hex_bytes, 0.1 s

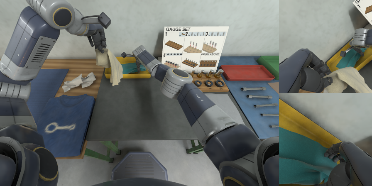R -1 562 641, 0 100 2, 10 -2 99, 73, tips 15 3 124, 21 90 125, 4 93 125, -13 90 122, -27 91 109. L -162 270 432, 0 99 15, -14 15 -98, 0, tips 16 -36 125, 22 -50 126, 3 -51 125, -13 -47 122, -28 -49 109. Base. Head 0 54. Camera 581, 0 81 58, 100 0 0

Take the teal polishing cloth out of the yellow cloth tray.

8008008008008008006488008008008008008008008008008007EC8008017F380B800800800800800800FFF800800800800800800800800800800800800800800800800800800800800
